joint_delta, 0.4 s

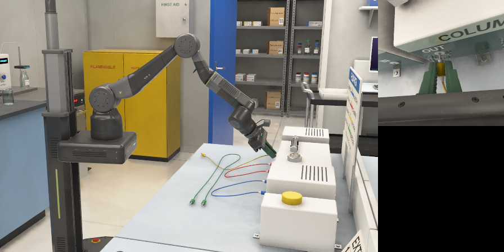R joints 2 64 63 49 16 152, 803 -27 58, 67 18 -72, -15 -92 -37, 12. Torso joints 481. Base. Camera 637 -1873 598, -10 97 -22, 99 11 1

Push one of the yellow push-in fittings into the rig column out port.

R498518465444509562488 B500500500
